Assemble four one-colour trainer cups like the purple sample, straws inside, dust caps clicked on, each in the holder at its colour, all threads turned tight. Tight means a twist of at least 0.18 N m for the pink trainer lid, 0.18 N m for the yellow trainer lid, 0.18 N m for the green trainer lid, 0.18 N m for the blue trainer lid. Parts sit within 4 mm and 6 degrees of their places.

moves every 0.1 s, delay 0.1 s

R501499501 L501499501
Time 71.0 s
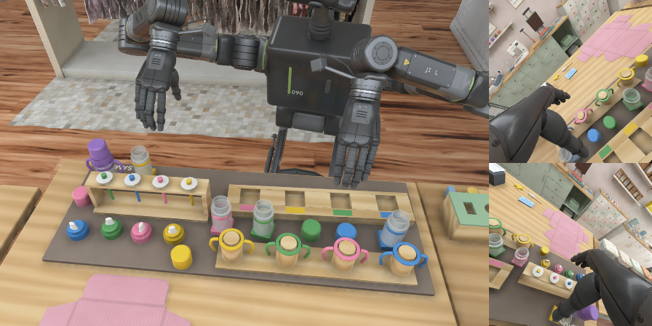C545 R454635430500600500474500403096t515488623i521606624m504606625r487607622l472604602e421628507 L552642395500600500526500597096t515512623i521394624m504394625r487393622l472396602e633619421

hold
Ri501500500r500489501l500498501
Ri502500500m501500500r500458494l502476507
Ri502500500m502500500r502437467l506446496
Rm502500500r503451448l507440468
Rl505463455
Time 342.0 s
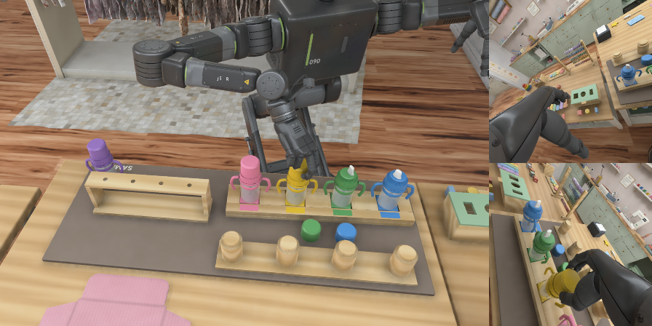C545 R534671419500600500559500419042t515517624i524575626m505575625r490543556l478542551e443621460 L642624468500600500470500595096t515512623i521394624m504394625r487393622l472396602e691614532

R500500501t500499500i500501500m500501500
R499494501t500499500i500502500m500502500
R500484500500499500500t500498500i500503500m500503500
R501470498500498500500t500492500i499507500m500508500r500500503l501498502
R502462495500496500500t500498500i499503500m501503500r500499504l501498503
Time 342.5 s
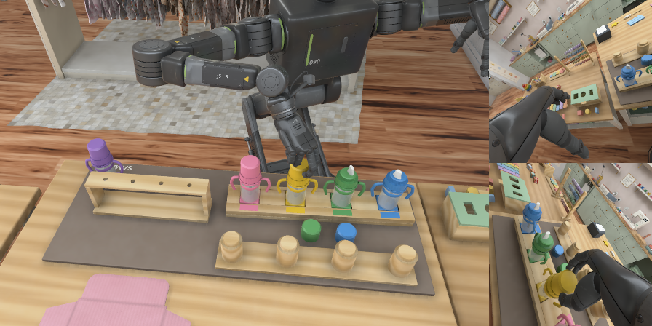C545 R534667419500600500560500420049t515514624i524578626m505578625r490543556l478542551e443621460 L642624468500600500470500595096t515512623i521394624m504394625r487393622l472396602e691614532

R505466484500495500500t500496500i500505500m501505500r500497504l501497504e508486494
R509478472500494500500m501502500r500499505l500499505e513488488
R513495462500493500500e517493483
R515510457500492500500r500500504l500500502
R513525460500492500500r500499503l500500502
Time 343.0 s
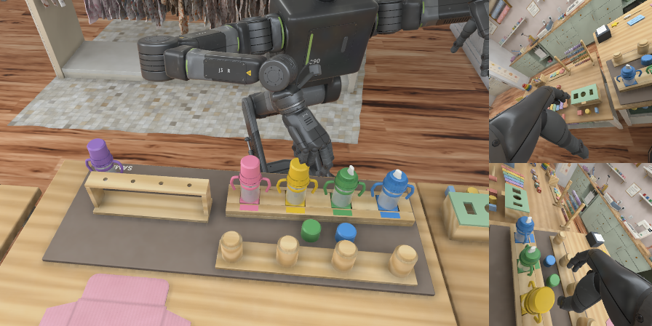C545 R539657404499600500569501427060t515509625i524584626m506584625r490541563l478539557e451615453 L642624468500600500470500595096t515512623i521394624m504394625r487393622l472396602e691614532

R510536469500492499500r500500502
R506545480499492499500r500500501
R503550489499492500500r500500501l501500501e505517493
R500551496499495500500e504515495
R499549500
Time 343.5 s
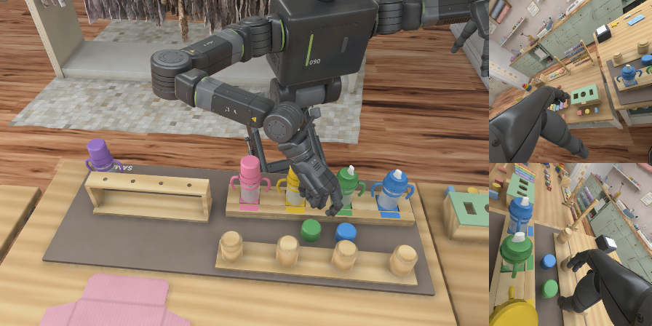C545 R542680394499600500578501437060t515509624i524584626m506584625r490540566l479539559e456623448 L642624468500600500470500595096t515512623i521394624m504394625r487393622l472396602e691614532

R500539502499499499500
R500528502
R500514501
R500506501
R500501501
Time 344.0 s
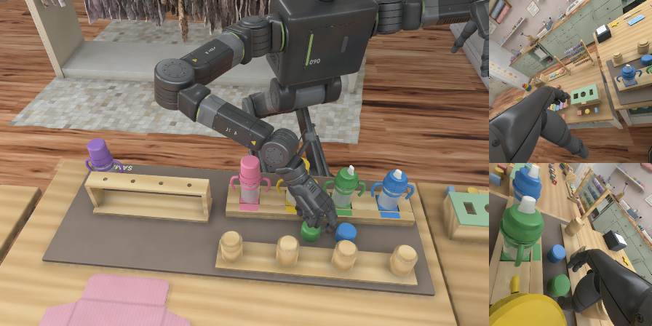C545 R542693394500600500578500438060t515509624i524584626m506584625r490540566l479539560e456628447 L642624468500600500470500595096t515512623i521394624m504394625r487393622l472396602e691614532

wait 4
R499498501
hold
hold
hold
R500503501
R500508501
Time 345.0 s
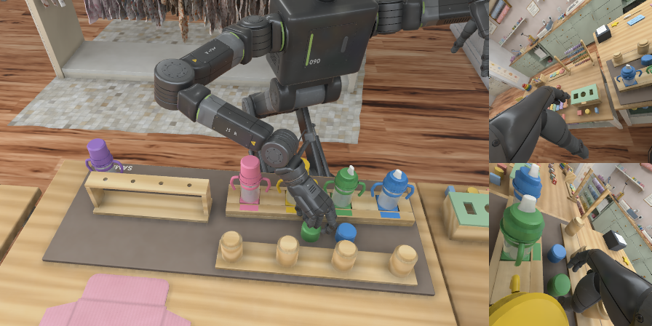C545 R542693394500600500578500438060t515509624i524584626m506584625r490540566l479539560e456628447 L642624468500600500470500595096t515512623i521394624m504394625r487393622l472396602e691614532

R499515501
R499519501
R499518501
R500511501t500503500i500498500m500497500
R500506501t500508500i500493500m500492500
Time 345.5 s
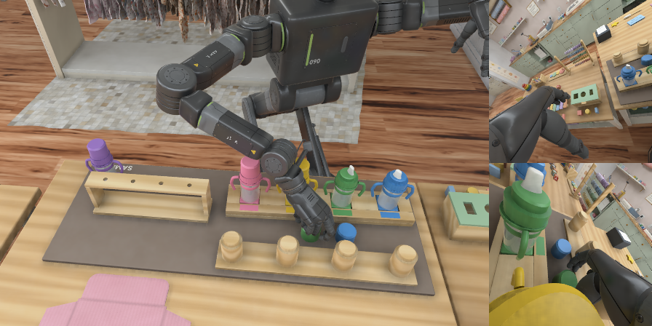C545 R542701394500600500578500438060t515509624i524584626m506584625r490540566l479539560e457631446 L642624468500600500470500595096t515512623i521394624m504394625r487393622l472396602e691614532

R500502501500500500500t500512500i500489500m500488500
Rt500511500i500488500m500489500
Rt500498500i500494500m500499500
Rt501506499i499496499m500496499
Rt502523495i498491497m500490496r500500497l500501498
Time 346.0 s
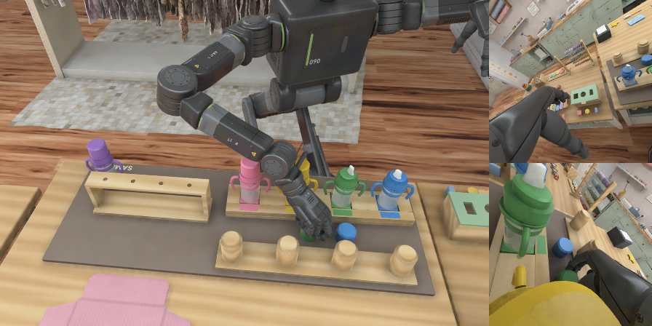C545 R542702394500600500578500438044t515515625i524573626m506575626r490540566l479539560e457632446 L642624468500600500470500595096t515512623i521394624m504394625r487393622l472396602e691614532

Rt503537489i498485496m499484494l500500497
R500496500t504539487i498482495m499482493r500500497l501500497
R500490501t504539487i498480495m499481494r500500497l501500498
R500479501t504537488r500500497l501501498
R500467502t503535488r500500497l500500498e496485503
